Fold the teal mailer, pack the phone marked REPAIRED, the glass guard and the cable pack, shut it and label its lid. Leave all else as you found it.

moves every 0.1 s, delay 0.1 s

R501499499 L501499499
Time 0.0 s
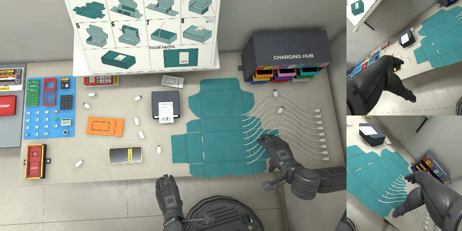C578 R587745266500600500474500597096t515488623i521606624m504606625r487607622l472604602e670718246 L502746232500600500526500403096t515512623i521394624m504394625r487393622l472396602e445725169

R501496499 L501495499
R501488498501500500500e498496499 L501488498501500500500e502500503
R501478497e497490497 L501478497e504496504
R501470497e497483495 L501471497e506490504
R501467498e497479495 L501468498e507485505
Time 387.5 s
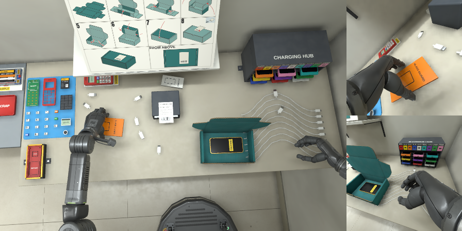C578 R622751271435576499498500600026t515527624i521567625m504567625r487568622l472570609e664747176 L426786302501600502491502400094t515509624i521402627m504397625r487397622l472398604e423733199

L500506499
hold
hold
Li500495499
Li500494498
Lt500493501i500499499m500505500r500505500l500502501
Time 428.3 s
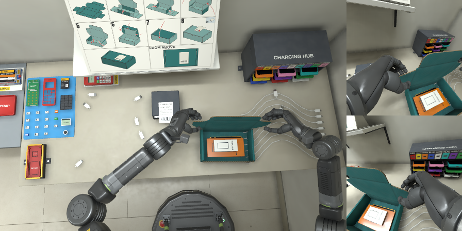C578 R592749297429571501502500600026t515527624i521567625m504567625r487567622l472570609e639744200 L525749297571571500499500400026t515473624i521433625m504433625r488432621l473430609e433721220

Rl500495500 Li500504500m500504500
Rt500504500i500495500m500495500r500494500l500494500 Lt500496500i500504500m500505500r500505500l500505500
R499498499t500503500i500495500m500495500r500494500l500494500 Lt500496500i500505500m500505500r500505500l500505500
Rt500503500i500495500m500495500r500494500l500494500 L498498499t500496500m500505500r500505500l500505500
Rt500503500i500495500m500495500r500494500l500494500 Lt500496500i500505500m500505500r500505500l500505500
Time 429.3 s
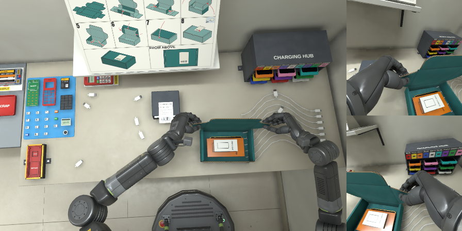C578 R592749296431571512518500598002t515536624i521553626m504553626r487553622l473554610e640746197 L525749296570571510516499401001t515462625i521446626m504446626r488446622l472445609e433724218

R492499486500533500500t501515494i499493496m500497497r501496498e477526484 L505498486501466500500t502484494i499507497m500503498r500503498
R490499487500536500500t503525489i499489494m501494496r501494497 L507498487500464500500t504475488i499511494m500505496r501506497
R489499488500537500500t504526488i499489494m501493496r501493497 L510498487500462500500t505473487i499512494m501507496e549520512
R487499488500536501500i499487494m501492496r501493497 L512498487500463499500t505473488i499513494m501509496l500501500e555516514
R487498490500527501500i498487494 L513498489501472499500
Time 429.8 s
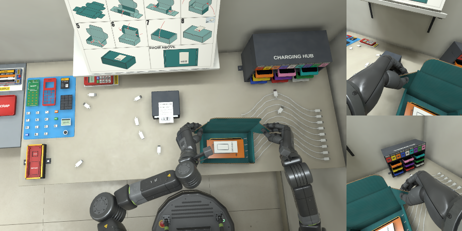C578 R590749291449571548568500574000t515539623i522551625m504552625r487553622l472550610e629757190 L527749291552571547567500426000t515459624i522447625m504446625r487445622l472449609e446735219

R487498492500516501500 L512498491500484500500t504475488i498514494
R487498495m500493497r501495498 L511498493i498515493r500504498
R486499496 L511498495
R486499497i497485493r501498499 L511499496
R486499498 L513499497i499518493m500506497r500501500
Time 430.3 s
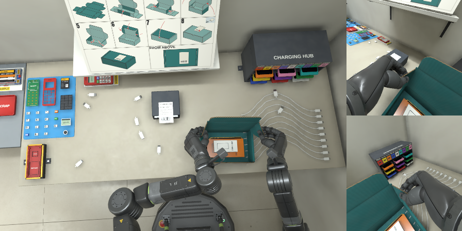C578 R586748289459570558582500558000t516540623i522553625m504551624r488549620l472550610e617763191 L531749289541571557581500442000t516459624i520445626m504448625r488450620l472449609e460738222

R486499499 L513499498
R487500500i503483492m500495498 L512499499
R489500500 L509499499i504520491
R491500500499498500500 L507499499500502499500t501477489
R491500500t498521491i498482493 Li504520492
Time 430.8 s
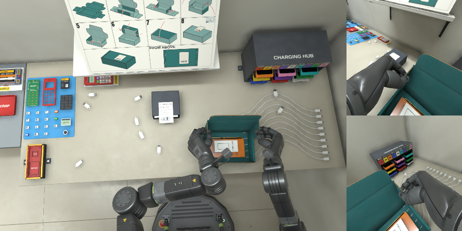C578 R584748289460571559582500557000t520541623i522556626m503551624r489548620l472550610e615763192 L534748289540571558582501443000t517458623i516443626m504447625r488451620l472449609e464739223

hold
Rt496521491 Lt499478490i503520492
Ri501480492 L506499497t495478489i497519492
Rt497520491i502478491m502492496
Ri503476490
